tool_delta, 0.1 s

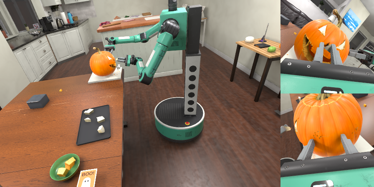R -426 516 1677, -24 42 -88, -96 0 27, 70. L -288 537 1521, -97 -25 0, 12 -45 89, 18. Base. Camera 1489, -7 54 84, 99 12 0

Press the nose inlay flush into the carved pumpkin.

R500500502500500500499 L501499500500500500498 B500500500
